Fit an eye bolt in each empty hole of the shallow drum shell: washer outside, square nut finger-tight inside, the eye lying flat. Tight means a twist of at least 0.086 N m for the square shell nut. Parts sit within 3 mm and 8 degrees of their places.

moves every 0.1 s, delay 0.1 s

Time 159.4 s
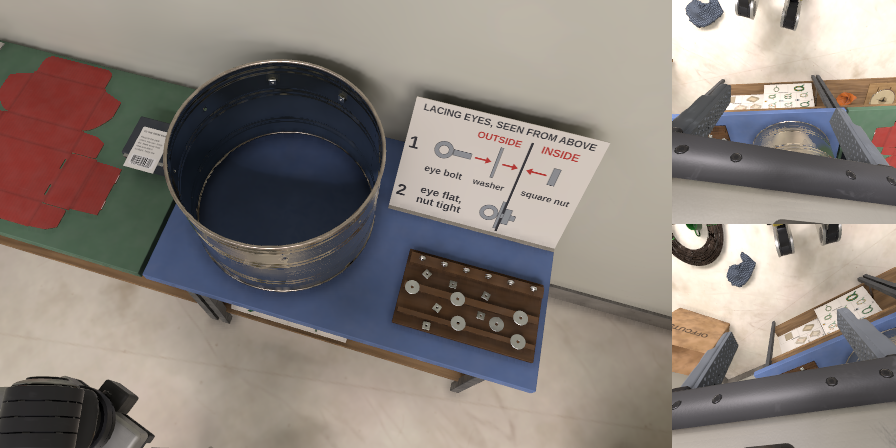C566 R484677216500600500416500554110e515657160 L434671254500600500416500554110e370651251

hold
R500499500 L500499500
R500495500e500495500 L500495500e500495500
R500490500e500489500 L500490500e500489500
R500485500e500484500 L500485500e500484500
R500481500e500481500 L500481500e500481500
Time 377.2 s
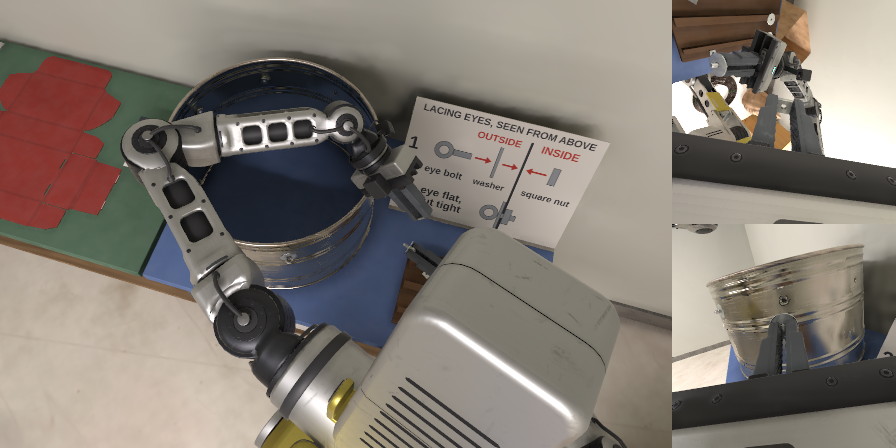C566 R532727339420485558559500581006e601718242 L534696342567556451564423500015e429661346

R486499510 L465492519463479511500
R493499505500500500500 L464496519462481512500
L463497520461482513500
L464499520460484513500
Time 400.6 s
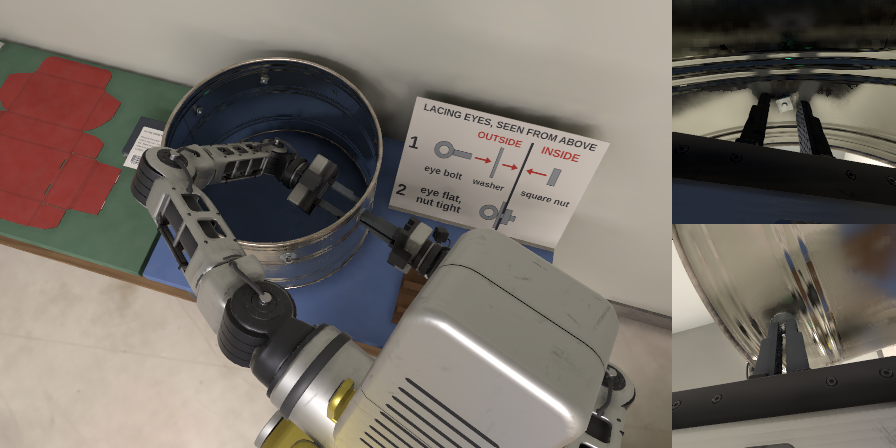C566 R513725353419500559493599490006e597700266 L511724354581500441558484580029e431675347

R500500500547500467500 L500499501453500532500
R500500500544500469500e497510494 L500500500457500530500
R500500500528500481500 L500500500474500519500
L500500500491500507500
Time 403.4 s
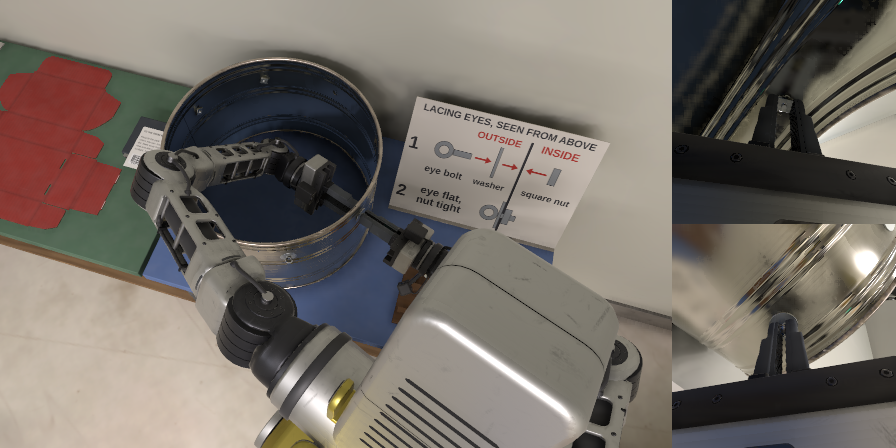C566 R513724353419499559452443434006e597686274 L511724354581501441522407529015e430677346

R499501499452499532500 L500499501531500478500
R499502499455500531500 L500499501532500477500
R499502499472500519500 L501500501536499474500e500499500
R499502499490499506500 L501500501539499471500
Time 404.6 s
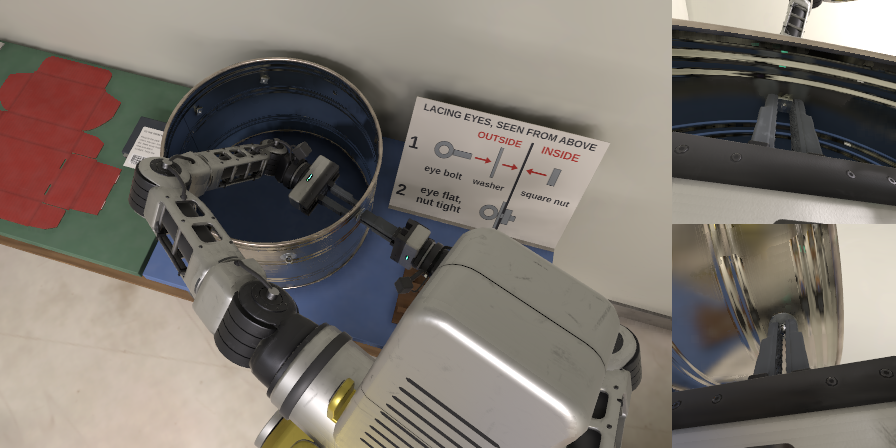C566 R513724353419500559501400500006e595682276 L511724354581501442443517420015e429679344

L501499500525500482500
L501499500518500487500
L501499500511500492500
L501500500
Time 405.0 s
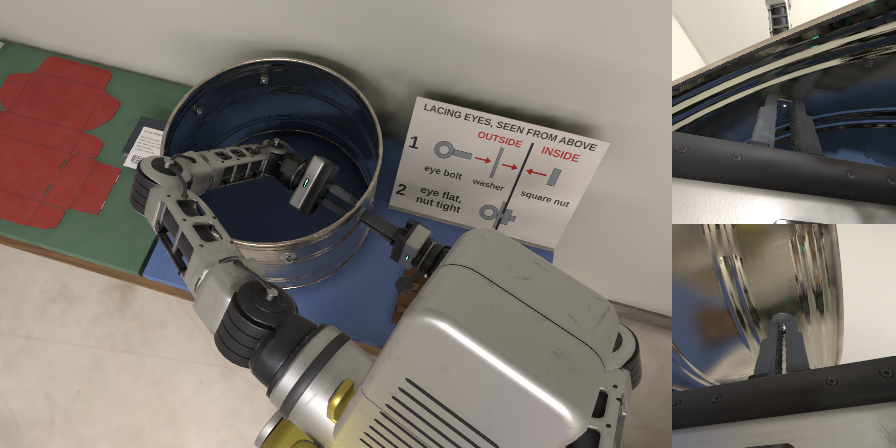C566 R513724353419500559501400500006e594681277 L511724354581499442453558434016e429679345

hold
hold
L501500500501499499527
hold
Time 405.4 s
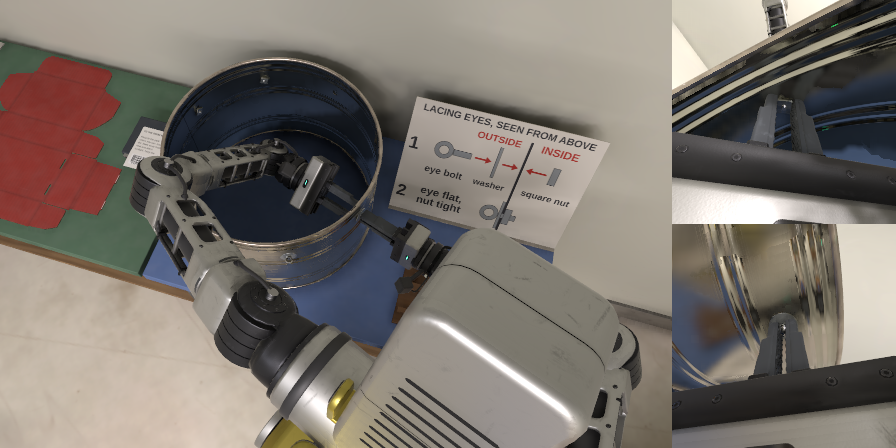C566 R513724353419500559501400500006e594681277 L511724354581500441454561436016e429679345

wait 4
R500500500500500500500
hold
hold
hold
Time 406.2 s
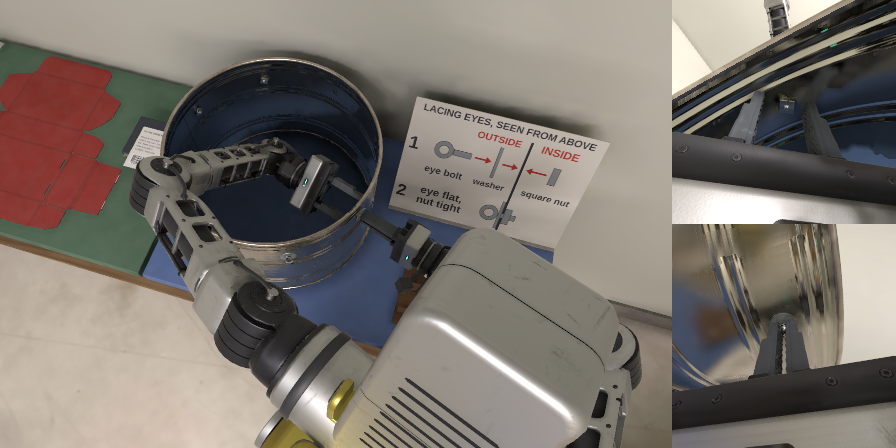C566 R513724353419500559501400501006e595681277 L511723355582499442456563436043e429679344

R500500500500500500524 L497502500
L493501503499501502500
L489497507497500505500
L486491510495499509500
R500500498 L487482509490498519500
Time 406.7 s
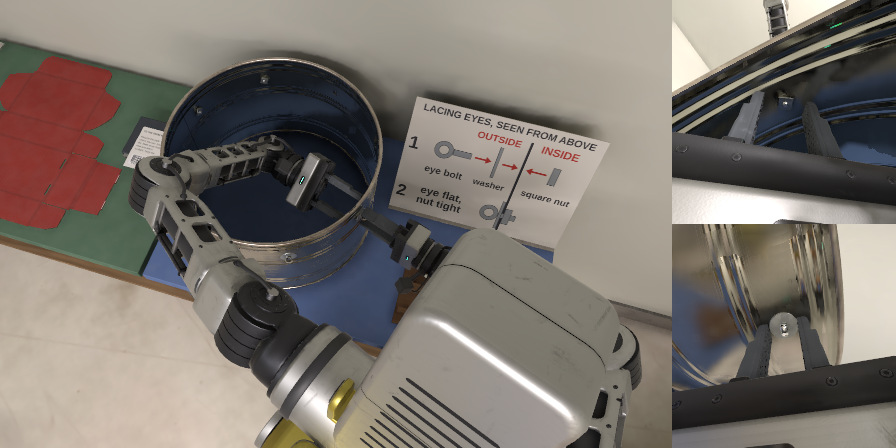C566 R513724353419500559501400501030e595681276 L508723356581501442453560435043e428678344

R501501497503500497500 L490473507484496528500
R501501498515500489500 L493466505481494532500
R500500499528500481500 L494464504479492534500
R500500500533500476500e502504498 L492465504479489536500
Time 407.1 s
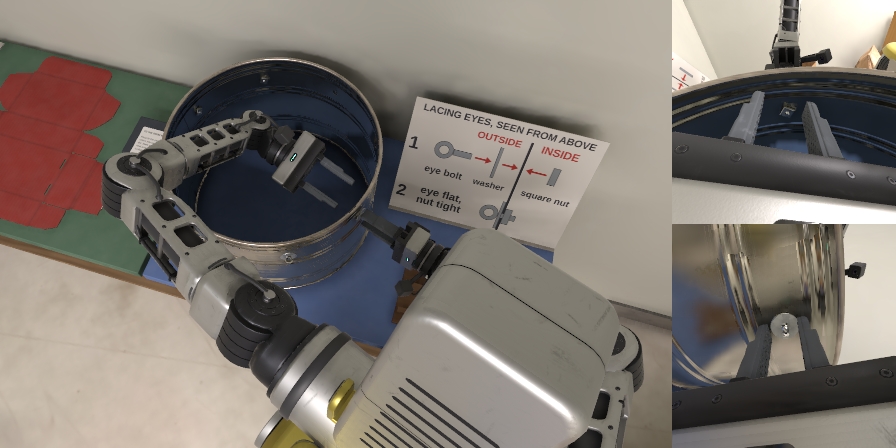C566 R513725352419500559493401491030e596682276 L504712359581520444441525423043e421668339

R500500500535500475500 L489467503479486536500
R500500500536500474500 L481475502479483536500
R500501500537500474500 L471485500480480536500
R500500500537500474500 L462493499481477536500
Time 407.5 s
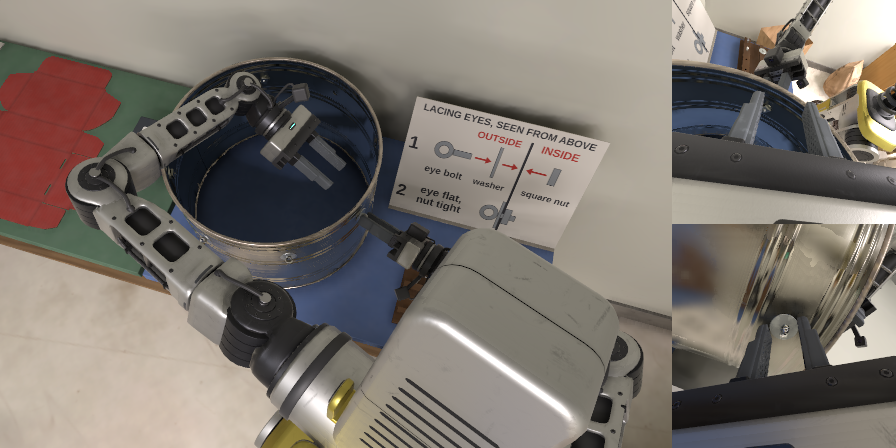C566 R513725352419500559459428444030e597685274 L498698361573547450460470413043e414661332

R500500500537500474500e503508494 L455500498482474535500
R500500500537500474500 L452503498484472533500e487485475
R500500500537500474500 L451503498486470532500e489482474
R500500500537500474500 L451503498488468531500e491478473
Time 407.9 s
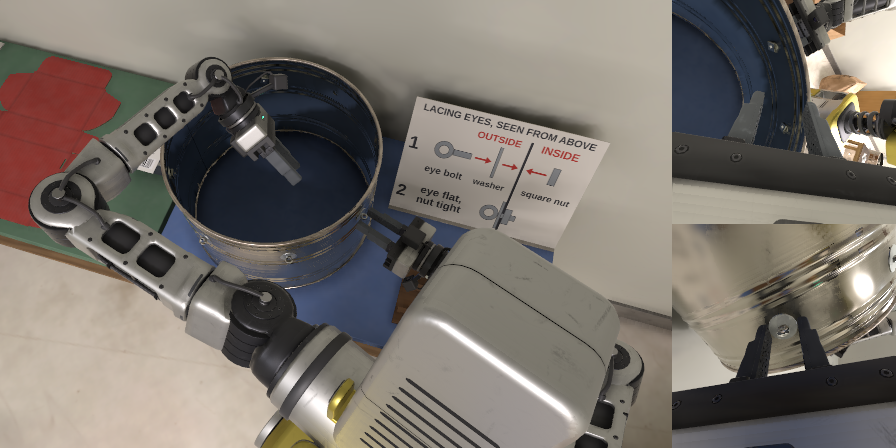C566 R513725352419500559441497419030e598690271 L477697360557573462526441424043e407652319

R500500500538501473500 L451503497490466530500e494475473
R500500500538501473500 L451502498492464528500
R500500500537500474500 L451501498494463526500
R501500500537500474500 L451501498497462524500
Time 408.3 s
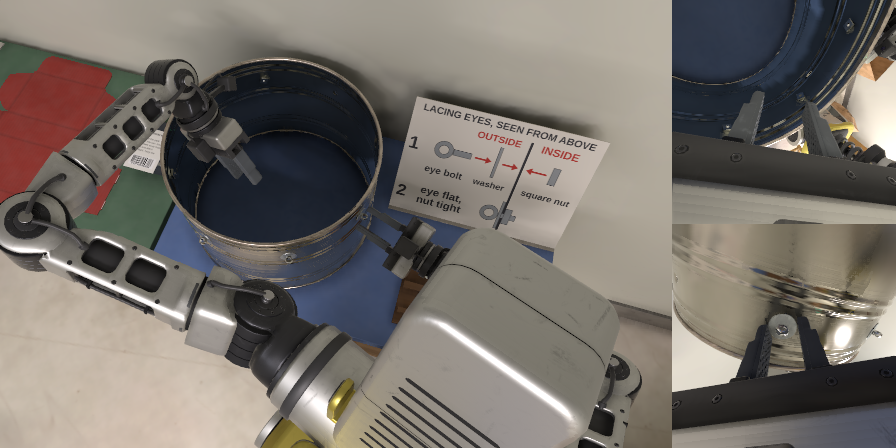C566 R513725352420500559451556433030e598695268 L458698360539589474576454455043e405643309

R501500500537500474500e500508495 L451501499500460523500
R500500499537500474500 L451502499502460522500
R499500500537500474500 L452502498504461519500
R499500500525500482500 L460507498504467515500e508482484
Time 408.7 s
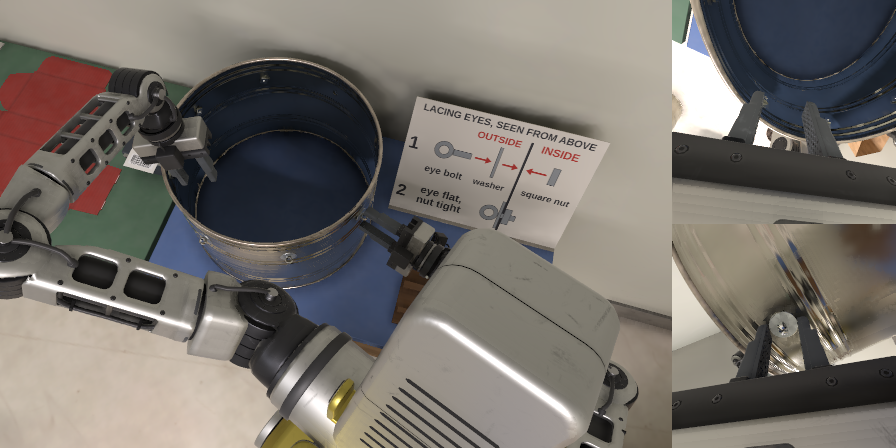C566 R513724352419500559483596478030e598699266 L436699359516598490598485511043e407630297

R499500500510500492500 L470513499504475511500e505490492
L483520500503485507500e502497499
R499500500 L493525500
L498522500500499501500
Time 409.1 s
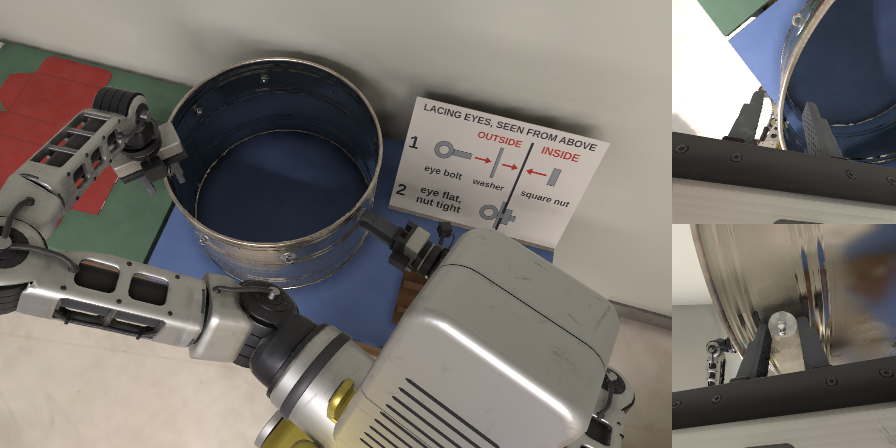C566 R513725352419500559501600500030e598701265 L422704359500600500588500548043e409625293

L500515500
L501508500
L500503500
hold
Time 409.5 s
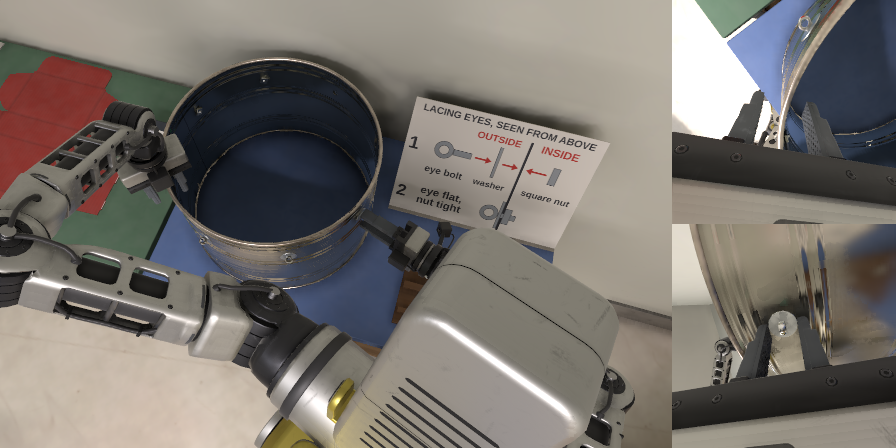C566 R513725352419500559500600500030e598701265 L422712359500600500587501548043e409626295

L500500500
R500500500500500500470 L500500500500500500460
L500500500500500500460
L500500500500500500460
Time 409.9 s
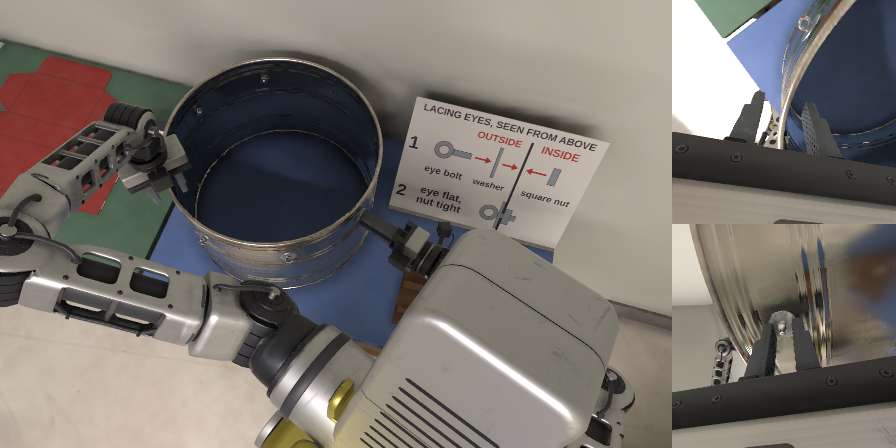C566 R513724352419500559500600500006e598701265 L422712359500600500587501548026e409626295

L500500500500500500489
R500501500
R497501496 L496500504500504500500
R493501490 L493500510500508500500
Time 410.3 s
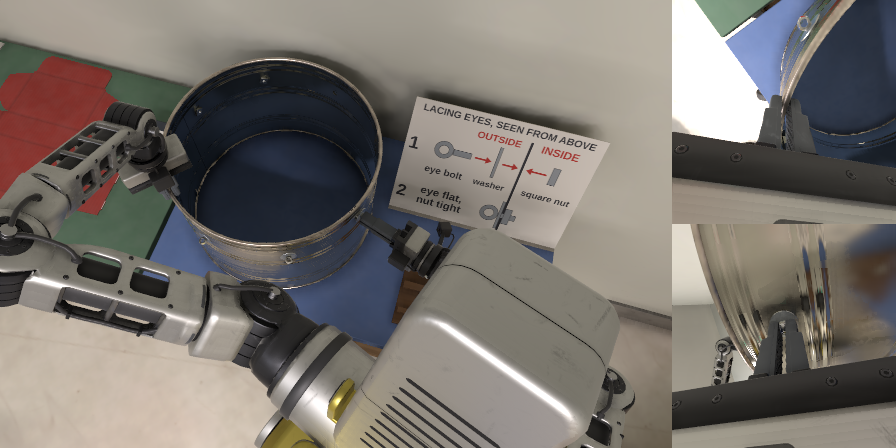C566 R512724352419500559500600500006e598701265 L422712359500600499587500549007e409626296

R486501482500500500500 L490500519500513500500
R480501475500500500500 L489500528501518501500
R476501472500500500500 L490500533501520501500
R474501473 L492499533501520500500
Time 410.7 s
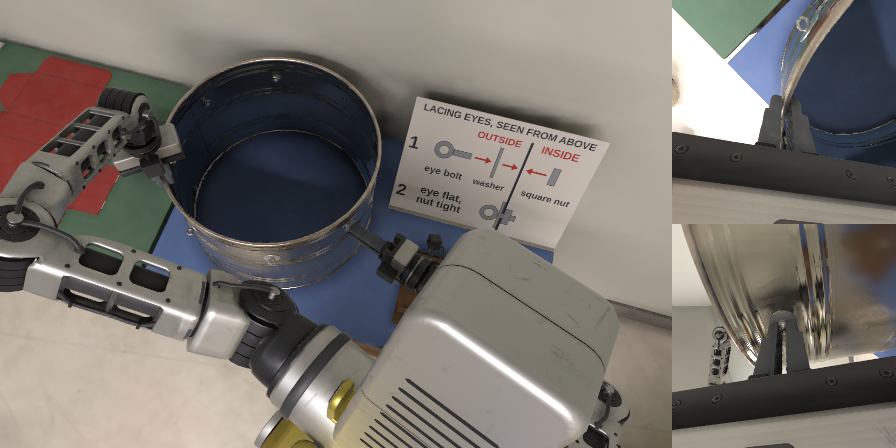C566 R506724345421500561500600500006e598706261 L418712368500600499594501533008e408630301

R471501475500500500500 L494499533501520500500
R469501477 L496498534501520500500
R468501479501501501500 L499498533501520500500
R467501481 L501498533501520500500
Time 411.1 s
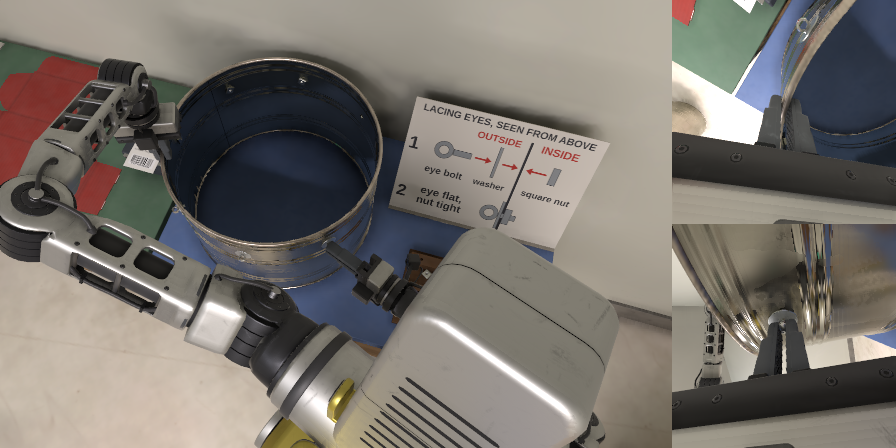C566 R495724336422500563500600500006e592717254 L416712382500600499600500507008e408637312

R465501483500500500500 L504497532501520500500
R464501485 L506497532501520500500
R468501488 L507497526500517500500
R474501492500499500500 L506498519500513500500
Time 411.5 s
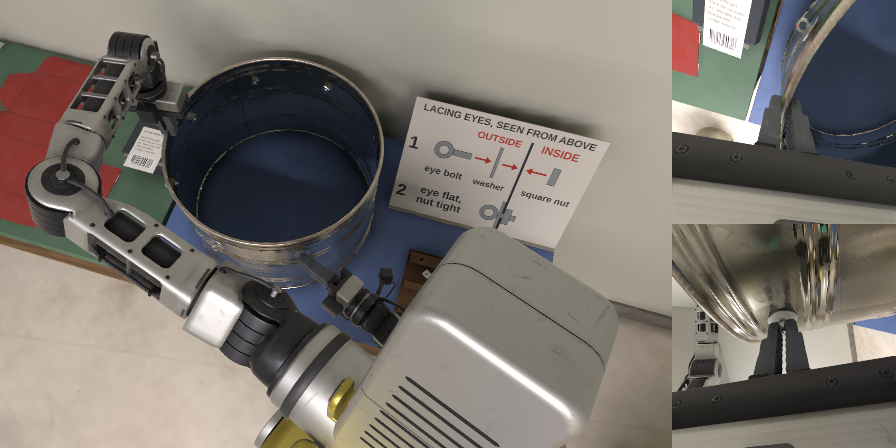C566 R480724330424499564499600501006e577727248 L418712397499600499598501478008e412648326

R483501495 L505498511501509499500
R490501497499498499500 L503498504501505499500
hold
hold
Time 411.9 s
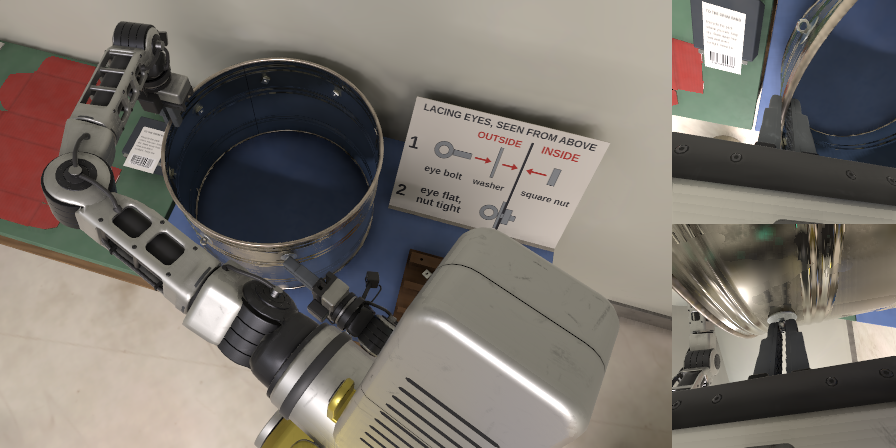C566 R476724329423500564500600500006e574728248 L418712400500600500596500472007e413651329

R498501499500499500514 L502498498500502500534
hold
hold
R500499500500500500500
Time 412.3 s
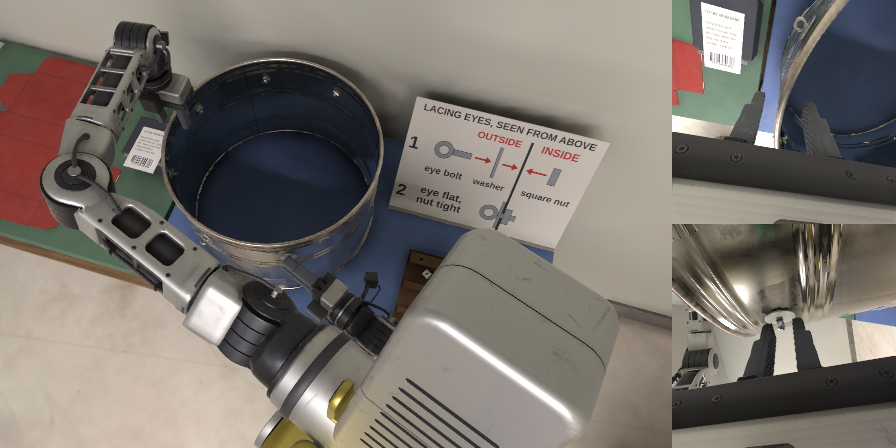C566 R476725329423500564500600500020e574728248 L419712400500600500596501471041e412650328

R500500500
R501500498 L500495500
R503500494 L500489500
R510500491 L502482499500501500500
R518500489 L505475498500502500500
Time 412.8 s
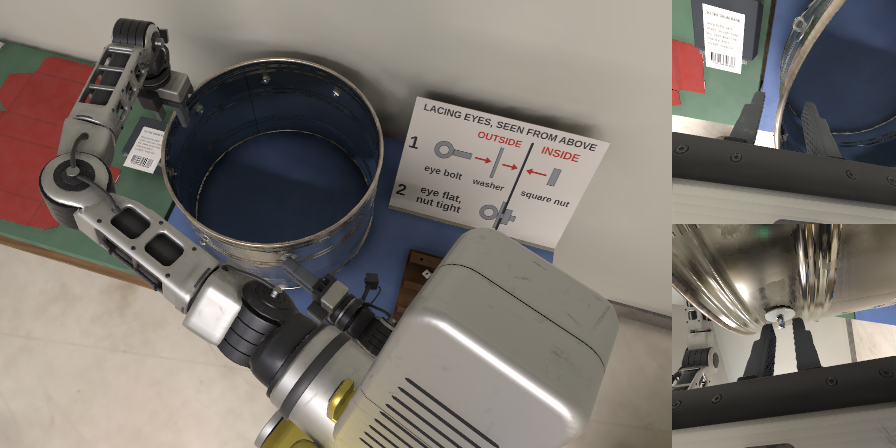C566 R476725328423500564500600500020e574729247 L419710400500600500596500470041e412650328

R530499492 L516476494501506499500e497495493
R541499498501500500500 L528482488502511498500e494493488
R545495505506499498500 L539490483503515498500
R543489509514497495500 L548497480504518497500
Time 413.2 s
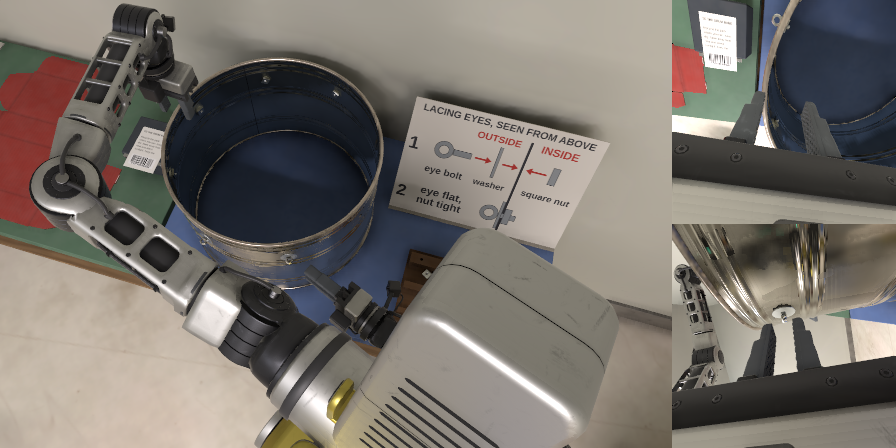C566 R489725325423500564501600500020e586726243 L426700397501600502592500461041e411648325

R534485511523495491500 L553501478505520497500
R524483510531493487500 L554502477505520497500
R517486505535490483500e520470521 L554502477505520497500
R514492501535487480500 L554501478505521497500
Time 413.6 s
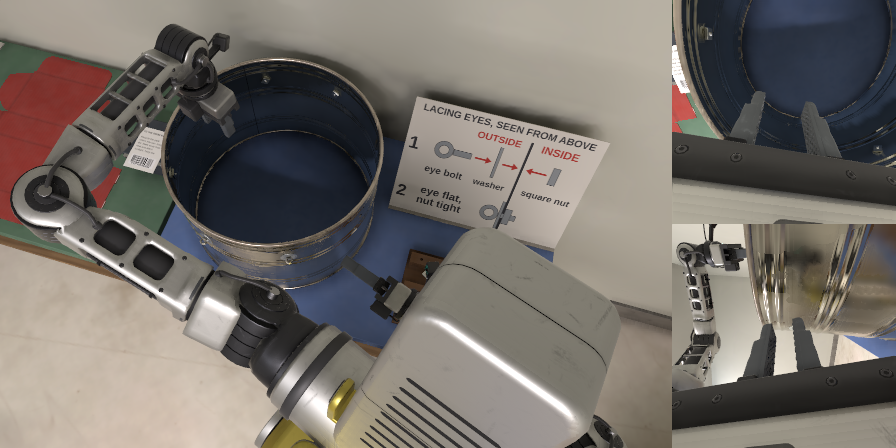C566 R505718329417490554515590540020e603711250 L451700386507599509575501434041e409644320

R514503499533484476500 L555501478505521498500
R516514496529482473500 L555502477506520498500
R521523496524483471500 L554502477506520498500
R526529498520484469500 L554501478506520499500
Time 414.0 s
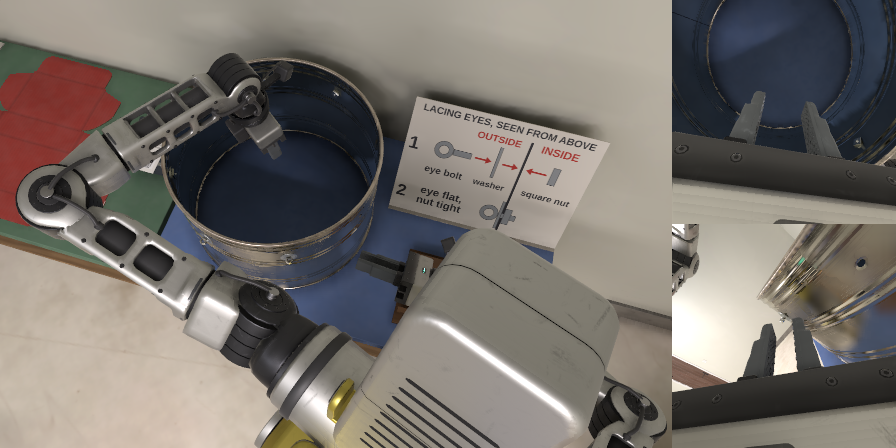C566 R511719328405501533527558577020e608698257 L472700377512598514554505416041e410647322

R532533500515485469500 L554501478507520499500
R539534502511487469500 L554502478507520499500
R545533504507489468500 L554501477507520499500
R550530506504491468500e495456515 L554501477508519500500e545549540
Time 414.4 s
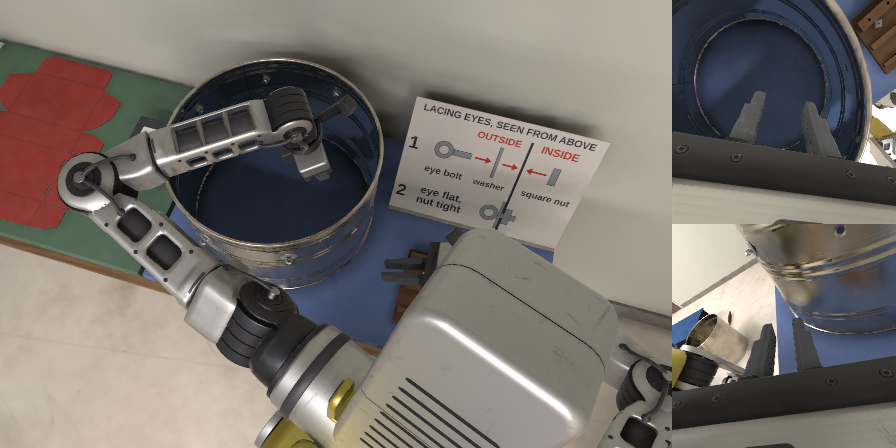C566 R525733327409540515526523594020e610681264 L495701366518596520526514405041e417660335

R554526507502494469500e492459514 L554501478509519501500
R558522507501495470500e490462510 L554501477509519501500
R561517506500497471500 L551501477508518501500e557519524
R563512506498498471500e492476505 L547501479507517501500e548502519
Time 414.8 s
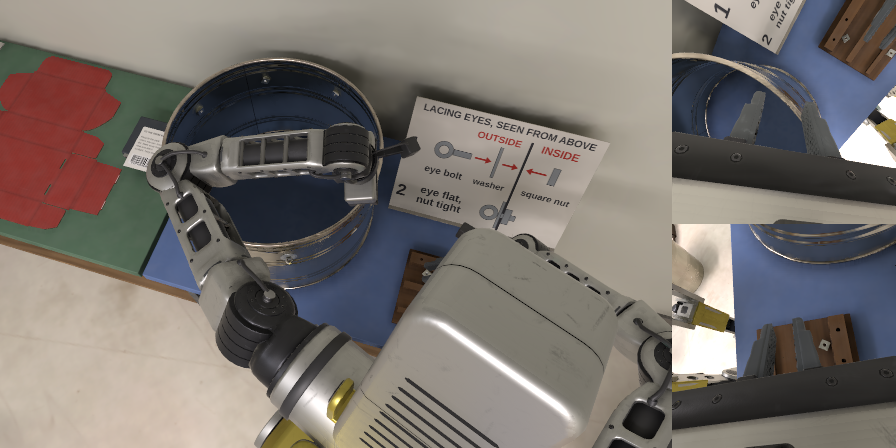C566 R549745330436576509523508597020e608663269 L519701356524594526497527404041e440679351

R563506504497500472500e498487501 L537501484506514500500e536495512
R563501503496502473500e501492498 L525501489504509500500
R559499502496503475500e503498497 L513500494502505500500
R553502501496503478500e502503498
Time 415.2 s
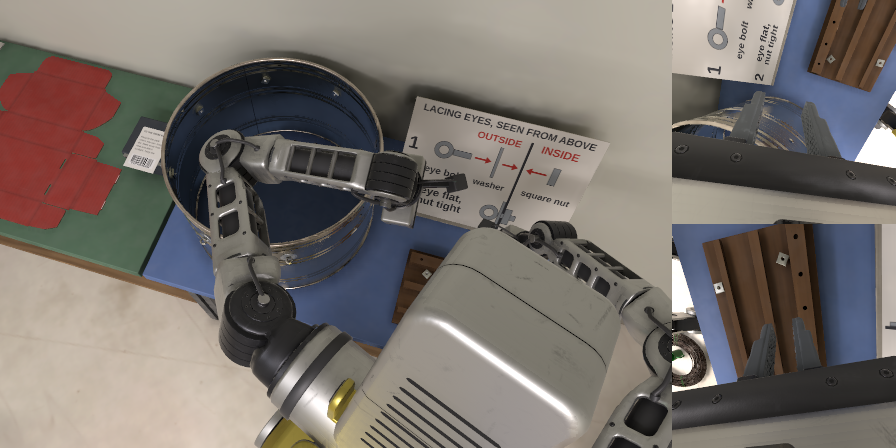C566 R577748331473596504525503597020e606656270 L535701349529591529478536409041e457680357

R540509500497503484500e501511501
R524517500498502490500e501518500 L500501500
R511519500499501495500e499519503
R503516500
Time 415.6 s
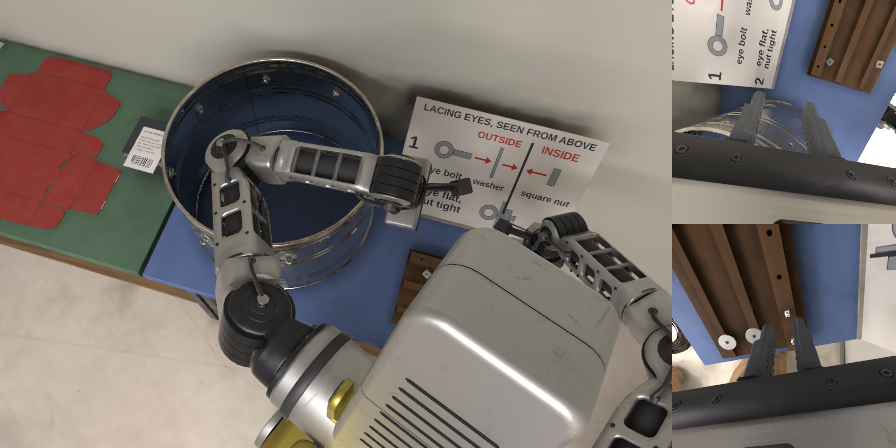C566 R595751331498600500529500596020e607660270 L536701348529591529476536410041e459680357

R499510500
hold
hold
hold
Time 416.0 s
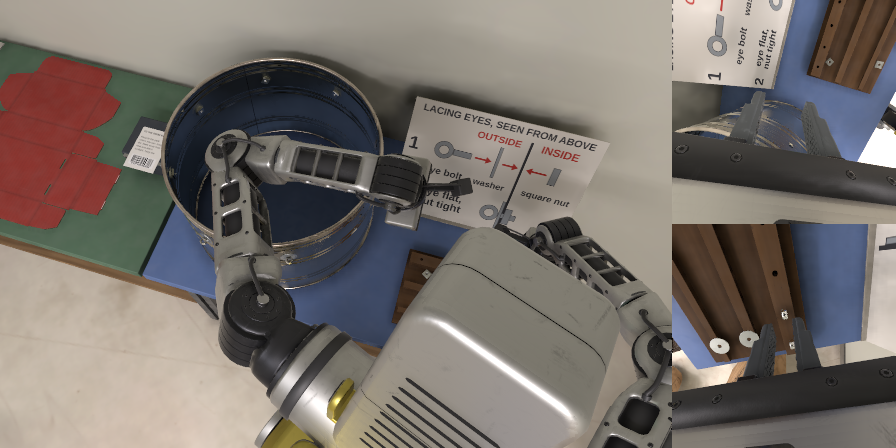C566 R596756331500600500529500596020e607664270 L536702348529591529476536410041e459680357

R500500500 Le498495501
Le495485502
Le492477502
Le492473501
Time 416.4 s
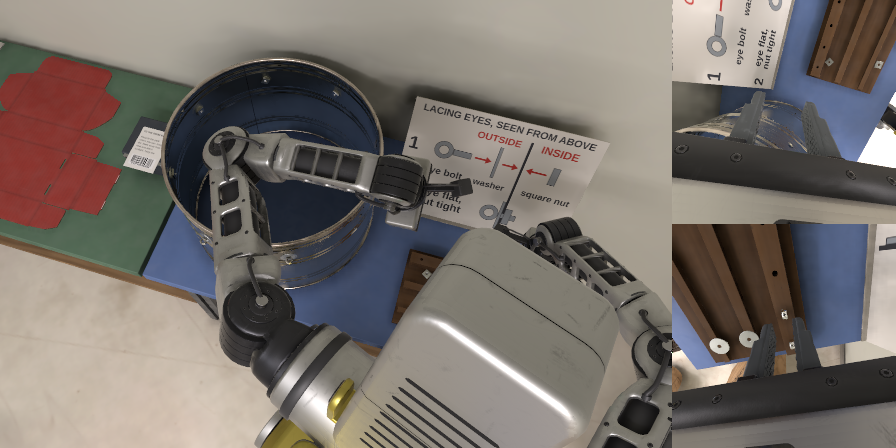C566 R596756331500600500529500596020e607664270 L536702348529591529476536410041e458677358

Le491475501
Le493475500
Re501500500 Le494475499
Le495474498
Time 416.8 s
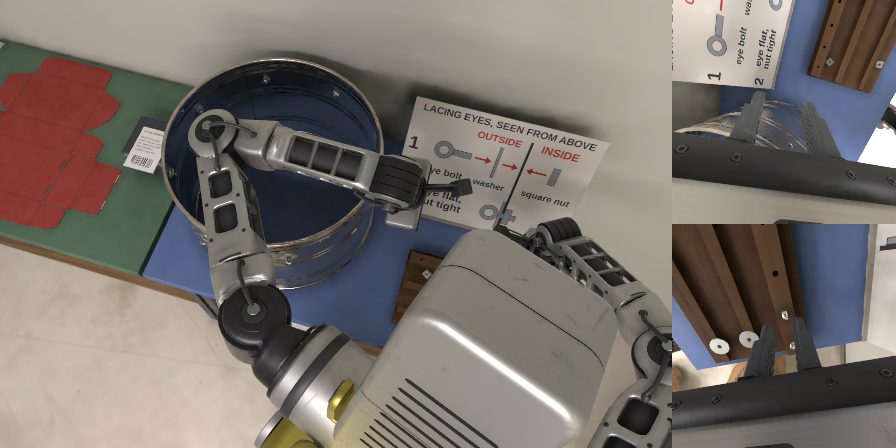C566 R596756331499600500529500596020e607664270 L536702348529591529476536410041e454666358

Le497476497
Le497478497
Le497477496
Le498475495
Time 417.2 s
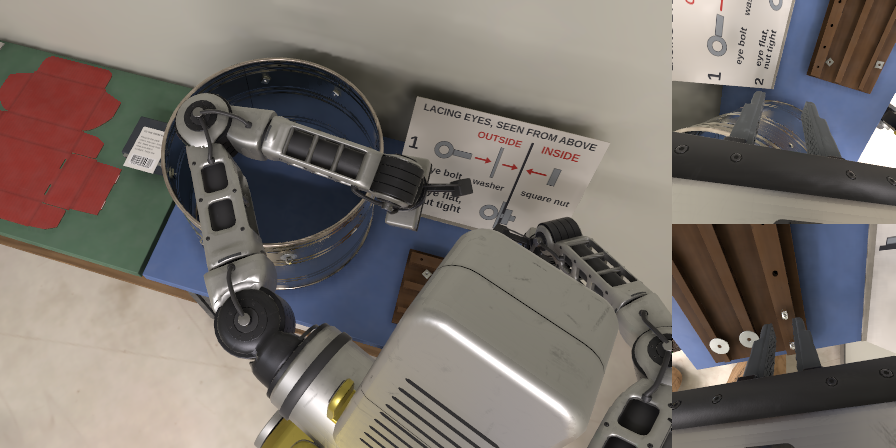C566 R596756331500600500529500596020e607664270 L536702348529591529476536410041e452652357

Le499477495
Le500476494
Le501474493
Le502474492
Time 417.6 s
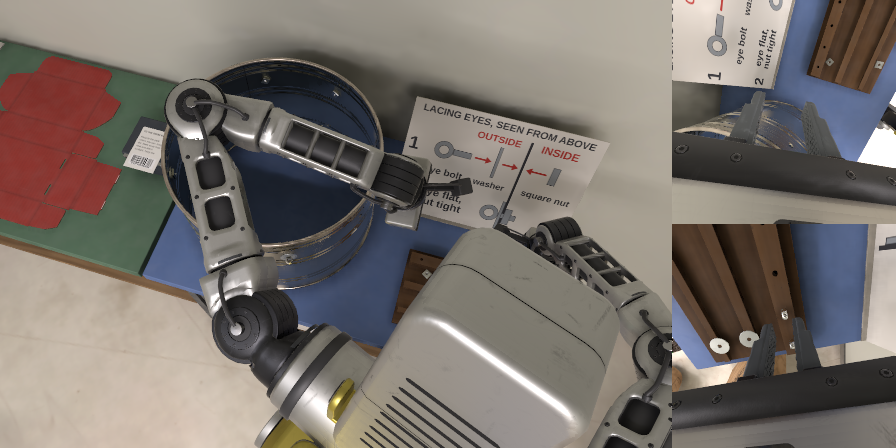C566 R596756331500600500529500596020e607664270 L536702348529591529477536410041e452644355

Le503473490
Le504472489
Le505472487
Le507471486
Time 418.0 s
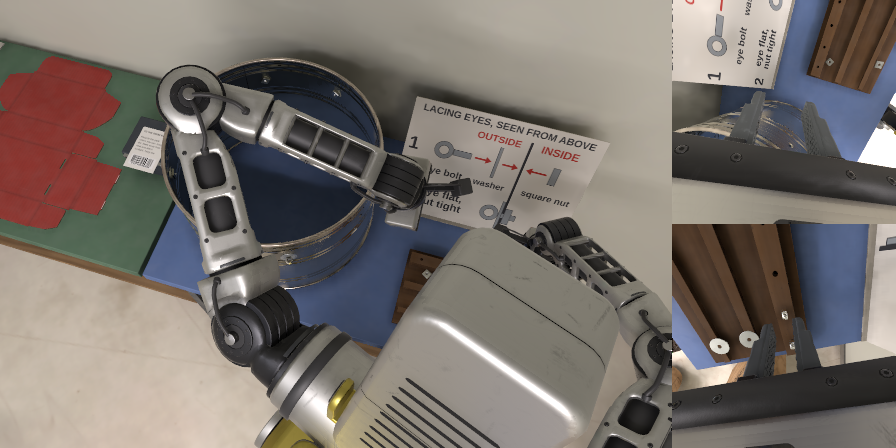C566 R596756331499600500529500596020e607664270 L536702348529591529477536410041e453632351

Le506476487
L500499500
hold
hold
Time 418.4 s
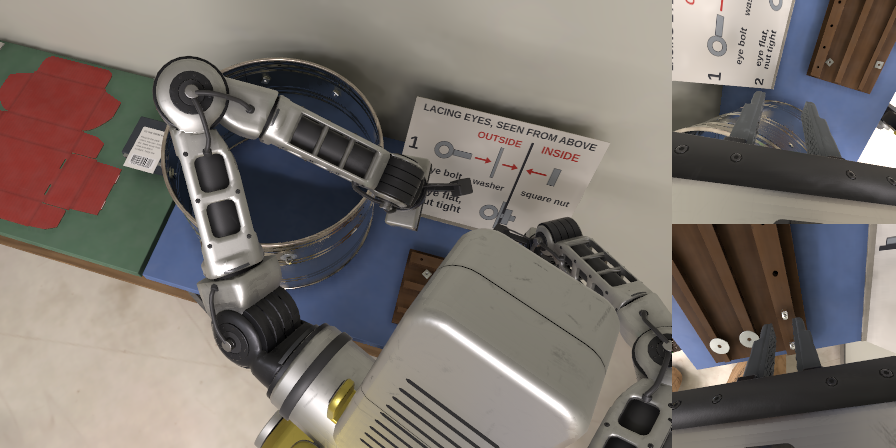C566 R596756331499600500529500596020e607664270 L536702348529591529477536410041e455623346

hold
R500501500
R500508500
R500516500e500517499
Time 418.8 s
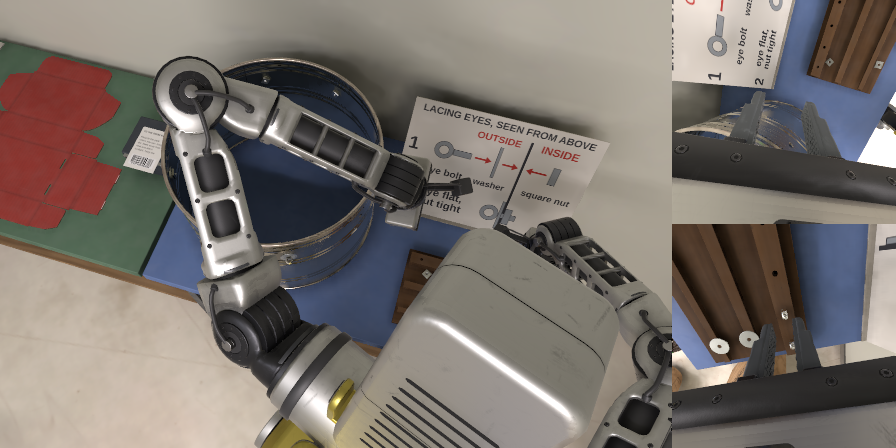C566 R596757331500600500529500596020e607664270 L536701348529591529477536410041e455623346

R501521500
R502523500
R501517500
R500510500
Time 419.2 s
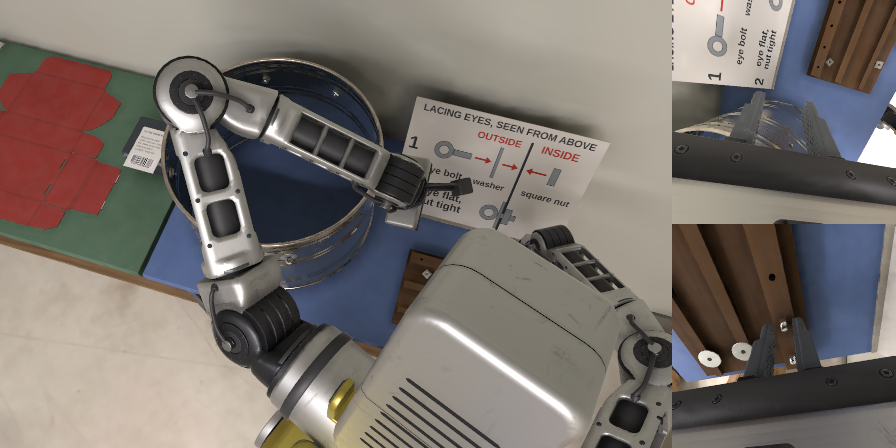C566 R596766331499600500529500596020e605673271 L536701348529591529477536410041e455623346

R500504500
hold
R500500500
hold
R500500500500500499480
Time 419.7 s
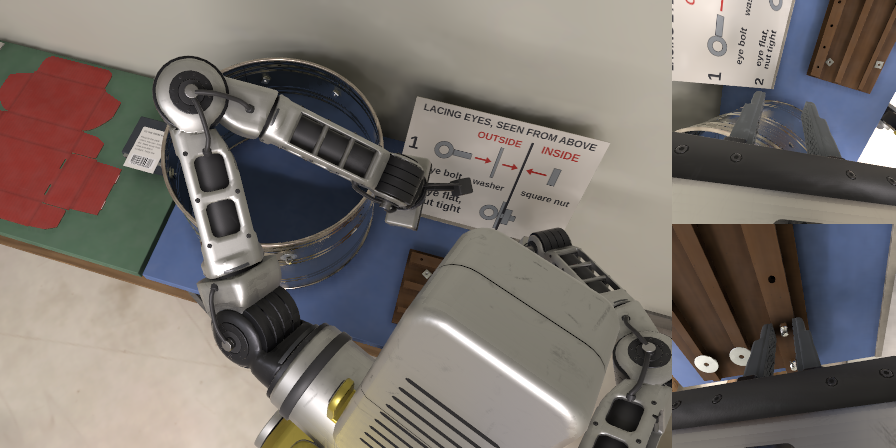C566 R596767331500600500529500596020e605674271 L536701348529591529477536410041e455623346

hold
hold
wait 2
R500497500
R500493500501500501500
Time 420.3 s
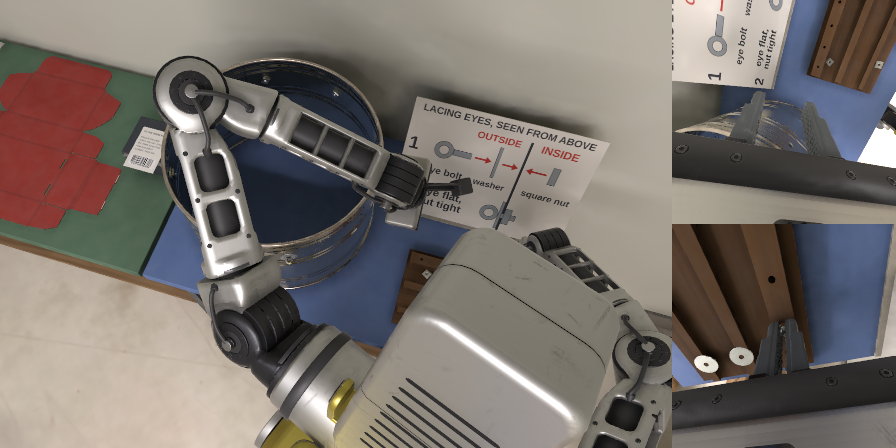C566 R596767331500600500529500596006e605674271 L536701348529591529477536410041e455623346

R499486501503501504500
R498480502506502507500
R497474503511504512500
R496470503515506516500 L501501500
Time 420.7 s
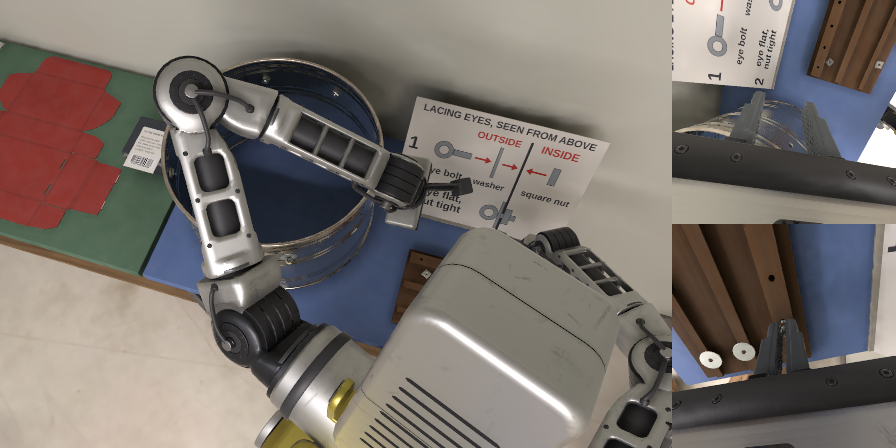C566 R596762332495600505530497595006e609670268 L536701348529591529476536410041e455623346

R497468500517506520500 L506504497500500501500e510502504
R498470496518506522500 L514509493499500502500e520507510
R501476489519506523500 L525517487497500502500e534514515
R504481482519506524500 L533523482496500503500e547520517
